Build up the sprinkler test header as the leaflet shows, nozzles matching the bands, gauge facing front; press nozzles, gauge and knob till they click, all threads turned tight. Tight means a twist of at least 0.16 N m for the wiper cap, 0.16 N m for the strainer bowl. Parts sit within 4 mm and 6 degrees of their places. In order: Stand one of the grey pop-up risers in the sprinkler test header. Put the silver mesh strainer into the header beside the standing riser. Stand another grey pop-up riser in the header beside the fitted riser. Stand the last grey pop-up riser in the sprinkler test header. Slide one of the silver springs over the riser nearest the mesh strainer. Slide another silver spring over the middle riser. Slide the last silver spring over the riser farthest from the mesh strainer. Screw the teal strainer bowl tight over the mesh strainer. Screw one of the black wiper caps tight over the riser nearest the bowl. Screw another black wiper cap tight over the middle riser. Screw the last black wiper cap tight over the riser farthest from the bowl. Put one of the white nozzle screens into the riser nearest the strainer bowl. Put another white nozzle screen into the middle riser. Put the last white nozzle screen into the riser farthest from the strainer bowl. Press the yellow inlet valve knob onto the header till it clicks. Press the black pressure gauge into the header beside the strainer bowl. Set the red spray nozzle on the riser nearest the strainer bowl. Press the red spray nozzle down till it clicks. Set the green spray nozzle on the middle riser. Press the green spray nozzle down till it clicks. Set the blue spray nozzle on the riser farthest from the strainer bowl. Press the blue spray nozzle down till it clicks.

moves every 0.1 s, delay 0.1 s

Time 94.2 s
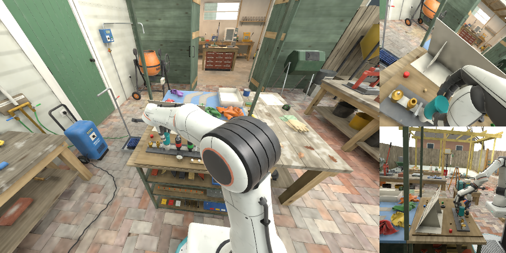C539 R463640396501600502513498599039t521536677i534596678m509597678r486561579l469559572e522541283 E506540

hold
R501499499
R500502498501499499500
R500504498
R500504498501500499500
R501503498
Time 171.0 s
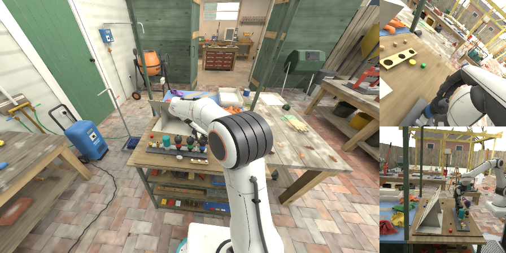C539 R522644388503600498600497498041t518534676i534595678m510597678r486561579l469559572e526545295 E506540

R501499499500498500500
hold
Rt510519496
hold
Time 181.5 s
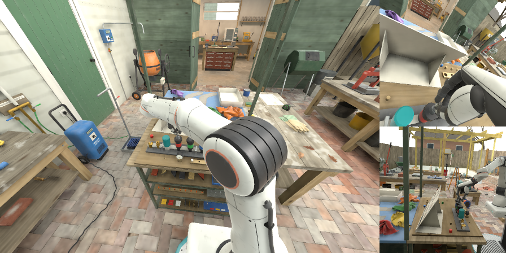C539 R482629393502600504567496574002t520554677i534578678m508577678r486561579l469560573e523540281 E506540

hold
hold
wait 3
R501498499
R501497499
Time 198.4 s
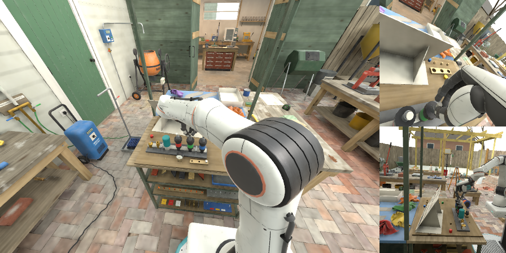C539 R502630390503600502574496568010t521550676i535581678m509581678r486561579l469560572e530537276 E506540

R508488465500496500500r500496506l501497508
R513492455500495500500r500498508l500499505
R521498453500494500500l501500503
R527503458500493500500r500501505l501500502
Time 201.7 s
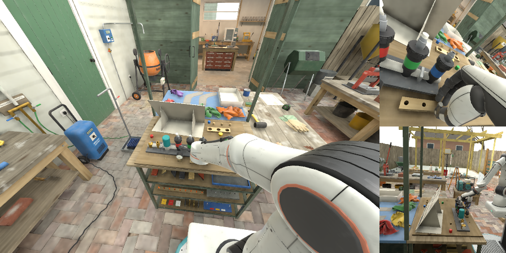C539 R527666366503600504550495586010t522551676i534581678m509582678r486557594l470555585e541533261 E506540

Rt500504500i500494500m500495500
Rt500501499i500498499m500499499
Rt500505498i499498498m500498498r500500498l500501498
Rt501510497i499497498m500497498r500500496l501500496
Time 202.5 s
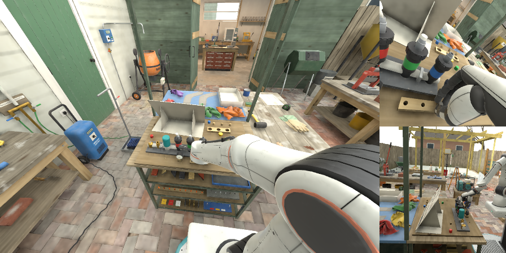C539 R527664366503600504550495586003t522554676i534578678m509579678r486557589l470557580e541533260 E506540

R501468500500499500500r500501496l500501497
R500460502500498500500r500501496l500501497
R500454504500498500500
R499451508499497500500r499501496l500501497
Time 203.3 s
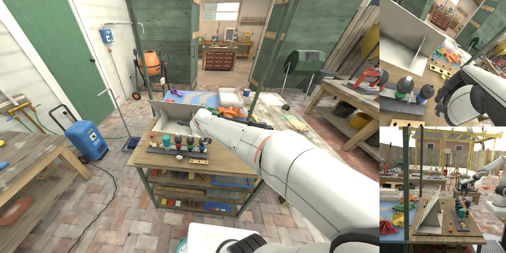C539 R525629374502600504544495590003t522554676i534577678m509579678r486558581l469559573e547533246 E506540

R493484532500498500500
R495496526r499502499
R496503519501499500500
R499507509
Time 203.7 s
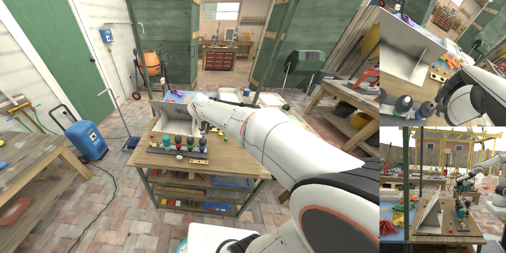C539 R522624386502600503542496591003t522554676i534577678m509579678r486561580l469560573e543532256 E506540

R500507502
R501505499
hold
hold
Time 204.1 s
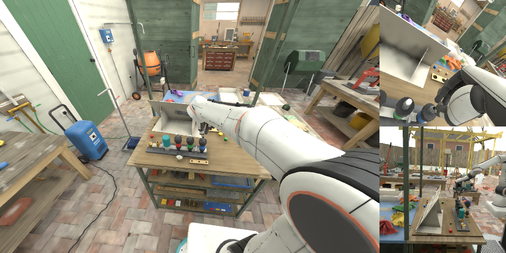C539 R522627388502600504541496591003t522554676i534577678m509579678r485561580l469560572e542533259 E506540

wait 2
R500501499
R500503499500500499500
R500505499
R500505499501500499500
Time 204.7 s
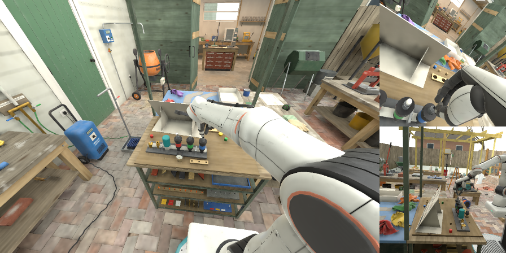C539 R522627388503600504541495591003t522554676i534577678m509579678r485561580l469560572e542533259 E506540

R500504499
R500504499
R501504500
R501504499
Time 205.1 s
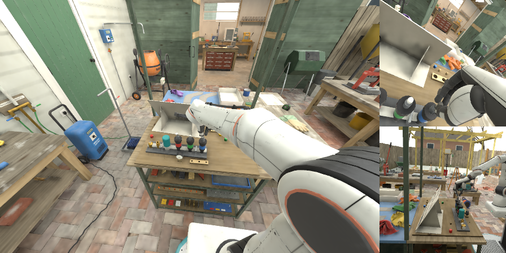C539 R522630388504600505541494591003t522554676i534577678m509579678r485561580l469560572e542533260 E506540

R501504499
R501504499
R501504499
R500503499
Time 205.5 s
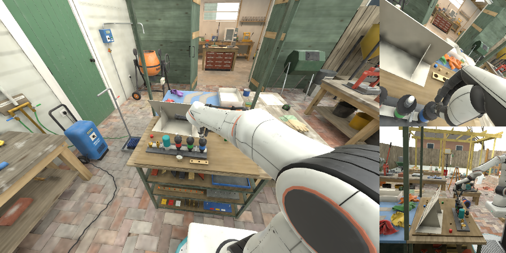C539 R522632388504600505541494591003t522554676i534577678m509579678r485561580l469560572e542533260 E506540

hold
hold
hold
R501499500t501505499i499498500m500497499
Rt500501500i500499500m500499500
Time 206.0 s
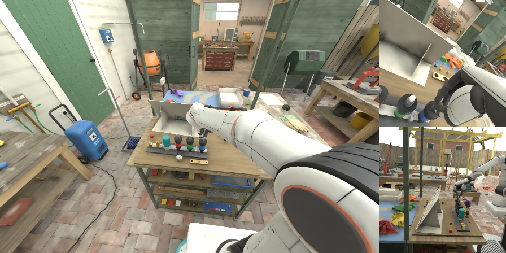C539 R522633388504600505541494591003t522554676i534577678m509579678r485561580l469560572e541533261 E506540

R501499499t500499500i500501500m500501500
R501497499t500499500i500502500m500502500
R501491499t500498500i500503500m500503500
R502484500t500497500i500503500m500503500
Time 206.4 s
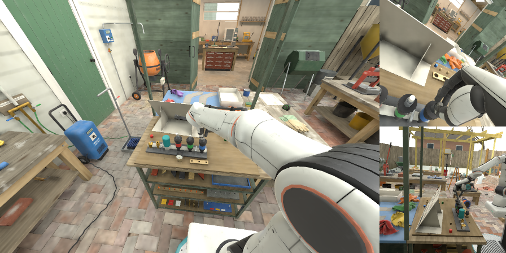C539 R522632388504600505541494591007t522552677i534579678m509581678r485561580l469560572e542533260 E506540

R507483502500496500500t500492500i500509500m500508500r500497504l501497503
R513486506500492500500t500487500i500514500m500513500r501496505l500498504
R520494510499488500500t500485500i500516500m500515500r500500507l501497508
R523501513499485500500t500490500r500499505l500499505
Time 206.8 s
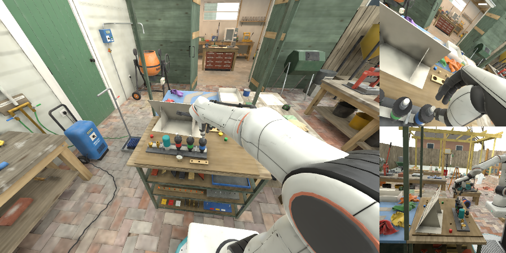C539 R524626389504600505536494593024t521544677i534588678m509590678r486558583l469557575e543533258 E506540

R524505514500482501500l501500503
R522506514501482501500r500500503l501500502
R519505512501484500500r500500503l501500502
R517506511501485500500r500500503l500500502
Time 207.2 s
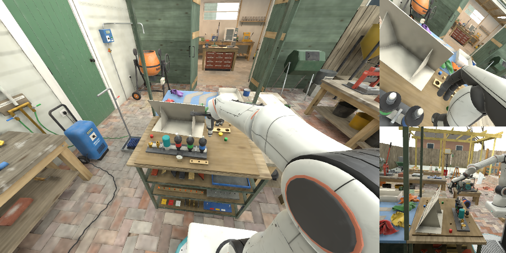C539 R533628395502600504511496599044t521534677i534599678m509600678r486557589l469556581e543533261 E506540

R515507511501485500500r500500503l500500502
R514507511500484500500r500500503
R513507510500484501500l501499502
R513508511500484501500
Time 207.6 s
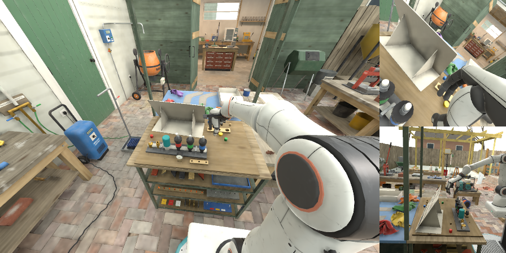C539 R540631400502600504487496599044t521534677i534599678m509600678r486558593l469556583e545534268 E506540

R514508512500483500500
R513508512500482500500
R513508512501482501500
R513509512501482501500
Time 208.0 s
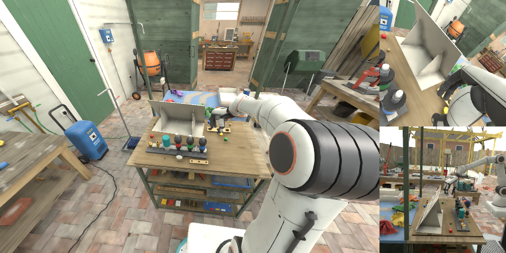C539 R545635406500600503462497593044t521534677i534599678m509600678r486557594l470555585e548536278 E506540

R512510512500482500500
R511510512500482500500
R512510513500481500500
R512510512500482500500
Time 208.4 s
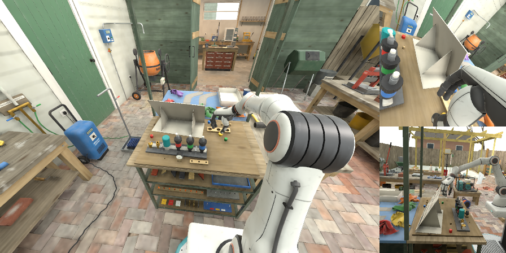C539 R550639411499600503438497579044t521534677i534599678m509600678r486557594l470555585e553542291 E506540

R511511513499483500500
R511511514499482500500
R510512515500482501500
R510513515500483501500
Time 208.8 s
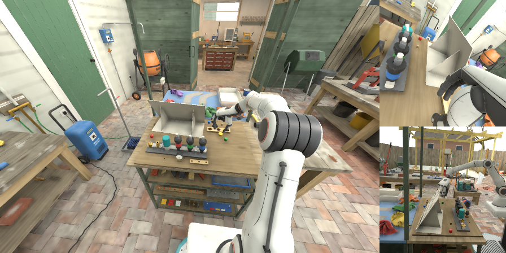C539 R555644418498600502419497558044t521534677i534599678m509600678r486557594l470555585e559551305 E506540

R511515516499483500500
R511517517499483500500
R509518516500484500500
R507518513500487500500
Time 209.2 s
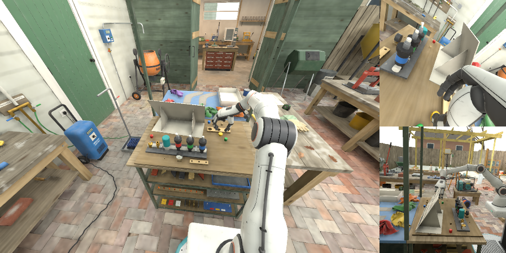C539 R559651425497600501406497535044t521534677i534599678m509600678r486557594l470555585e564568320 E506540

R504517510500491500500
R502513505500495500500
R501508502
hold
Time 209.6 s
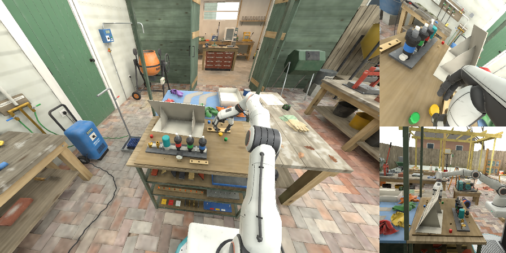C539 R561658429497600500402497520044t521534677i534599678m509600678r486557594l470555585e567583329 E506540

R500500499
hold
hold
R501505500
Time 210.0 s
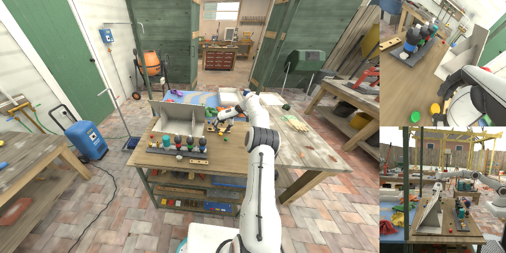C539 R561659430497600500402497520044t521534677i534599678m509600678r486557594l470555585e567584329 E506540

R501511500500499499500
R501515500
R501514500
R501512499
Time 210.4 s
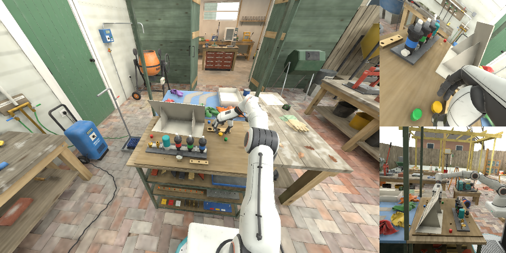C539 R562663430498600500402498519044t521534677i534599678m509600678r486557594l470555585e567586330 E506540

R500507499
R500502499
hold
hold
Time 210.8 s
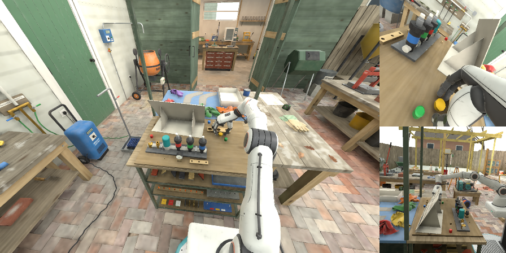C539 R562667430498600500402498519044t521534677i534599678m509600678r486557594l470555585e568587331 E506540

hold
hold
hold
R499499499
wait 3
Rt500505500i499494500m500495500
hold
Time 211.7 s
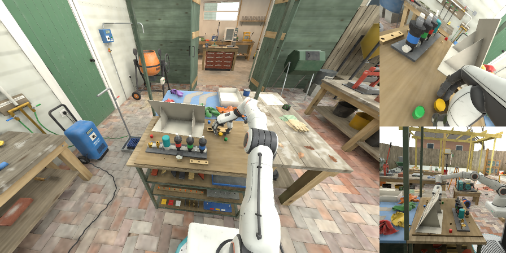C539 R562667430498600500402498519044t521534677i534599678m509600678r486557594l470555585e567587331 E506540

R500500498t500505500i500494500m500495500
Rt500505500i500494500m500494500
R500499499t500504500i500494500
Rt500504500i500494500m500494500
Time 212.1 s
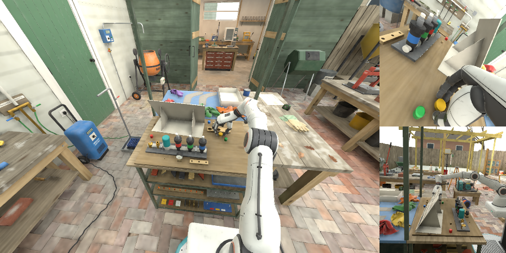C539 R562668430498600500402498519031t522540677i534591678m509593678r486557594l470555585e568587331 E506540

Rt500501500i500494500m500494500
Ri500498499m500499499
Rt501513497i499495498m499495498r500500498l500500498
R500498499t502526492i498490496m499491495r500500496l501500496
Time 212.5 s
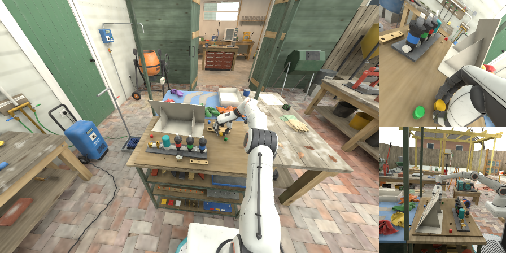C539 R562667430498600500402498519026t521540677i534586679m509588678r486557594l470555585e568587331 E506540

R500490499t503533489i497486495m499486494r500500496l501501496
R499479498500501500500t503530489i497485495r500500496l501501496
R497465494500503500500t503530490i497484495m499485494r500500496l501501496
R493455490500505500500r500501496
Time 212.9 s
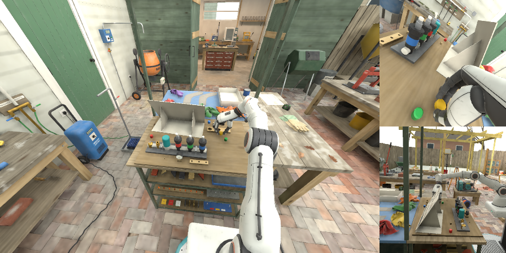C539 R562663430498600500402498520022t522544676i533586678m509588678r486557589l470556580e567585330 E506540

R487452484500507500500r500501496l500501497
R482454479500507500500r500501496l500501497
R476456474500508500500
R472461471500509500500m500486494r499501496l500501497
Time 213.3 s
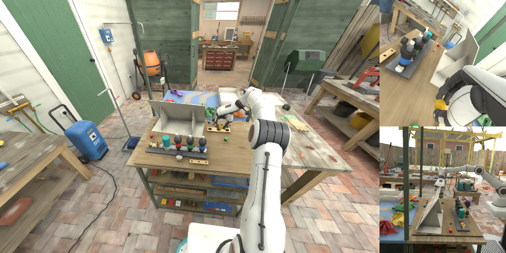C539 R557644424498600500404498529022t522544676i533586678m508588678r486558584l470557576e563567320 E506540

R466466470500510500500
R464471470499510500500
R460475470499510501500t502530489r500502499l500501499
R458479471500511501500
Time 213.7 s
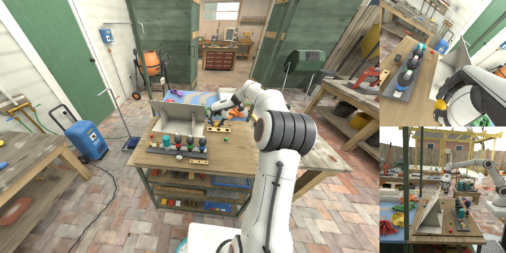C539 R543629412498600501410498543022t522544676i533586678m509588678r486559580l469559573e555548302 E506540

R455483473500511500500
R454485475500511500500
R451488477500512501500
R450490479500512501500
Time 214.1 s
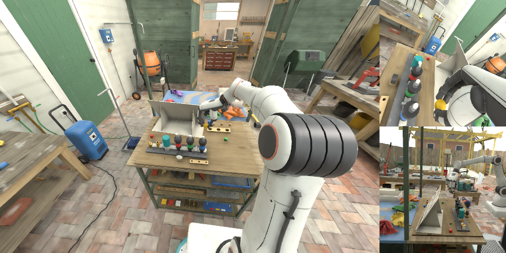C539 R523622400499600501418498558022t521544676i533586678m509588678r486560580l469559572e546538283 E506540

R448493482500512500500
R448495485500512500500
R447497487500512501500
R447499490501512501500
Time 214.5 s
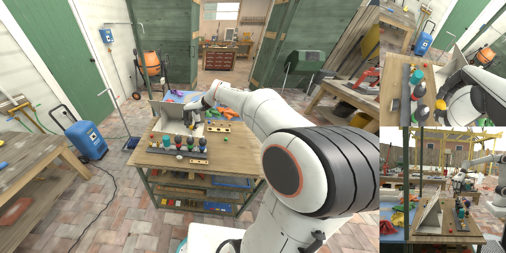C539 R501619393499600501431499572022t521544676i533586678m509588678r486560580l469559572e542534271 E506540

R446502494501512501500
R447504497500511501500
R447507500500511501500
R447508503501511501500
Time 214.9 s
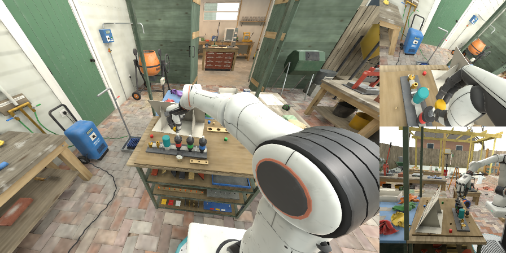C539 R478620390500600501445499583022t521544676i533586678m509588678r486560580l469559572e538534270 E506540

R449512505501510501500
R450515508501510501500
R451521510501509501500
R455525512501509501500
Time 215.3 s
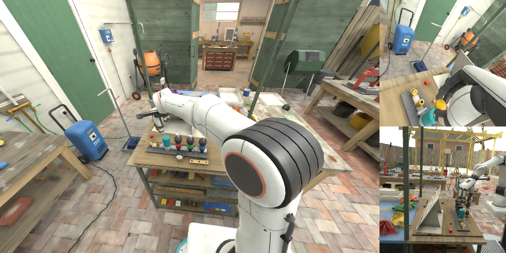C539 R454626392500600502459498591022t521544676i533586678m509588678r486560580l469559572e528538278 E506540

R461531513500508501500
R468534513501507501500
R480534509501506501500
R490530505501504501500
